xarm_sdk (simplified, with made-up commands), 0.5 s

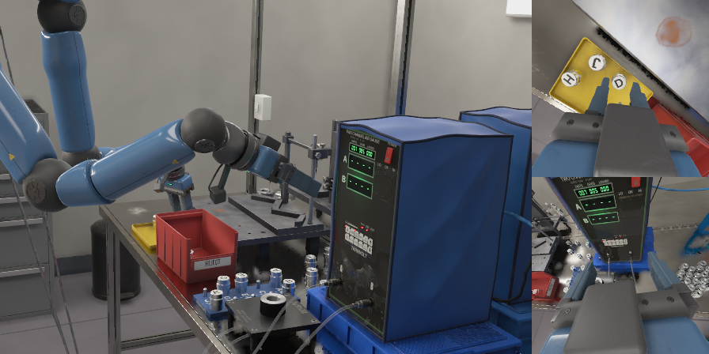R 721 -107 398, 60 64 -49, 73 -69 0, 94. L 249 615 85, 12 28 -95, 92 -39 0, 39. Base. Camera 925 -1307 707, -21 95 -24, 97 22 4
right.set_servo_cartesian([721.3, -107.1, 398.0, 179.9, -60.9, 46.8])
right.set_gripper_position(850)
left.set_servo_cartesian([248.7, 615.0, 85.0, 179.9, -17.7, 67.1])
left.set_gripper_position(356)
base.move(0.0, 0.0, 0.0)

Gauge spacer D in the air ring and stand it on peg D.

right.set_servo_cartesian([721.3, -107.3, 397.9, 179.9, -60.9, 46.8])
left.set_servo_cartesian([248.0, 615.1, 73.1, 180.0, -17.8, 67.3])
base.move(0.1, -0.1, 0.0)
